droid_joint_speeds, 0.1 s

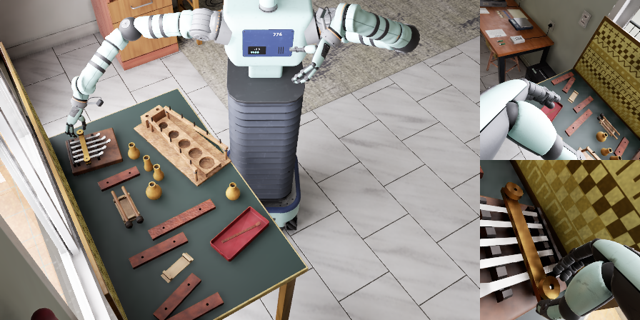R joints -30 76 6 64 106 -29 0, 228 -765 70, 0 0 -100, 80 -60 0, 38, tips 12 14 105, 18 64 105, 4 64 105. L joints 97 69 -43 108 -97 83 -98, 425 61 584, -16 -86 -49, -91 -7 41, 81, tips 13 10 103, 18 -89 104, 3 -89 105. Torso joints 299. Base. Camera 1551 -84 1535, -62 -1 -78, -1 100 -1

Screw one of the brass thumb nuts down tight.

[0.11, -0.15, 0.21, -0.15, 0.26, -0.31, -0.56, 0.53, 0.000, 0.000, 0.000, 0.000, 0.000, 0.000, 0.000, 0.000, 0.000, -0.01, 0.00, 0.00, -0.02, 0.00, 0.00, -0.02, 0.00, 0.000, 0.000, 0.000, 0.000, 0.000, 0.000, 0.000, 0.000, 0.000, -0.001, 0.000, 0.000, 0.00]
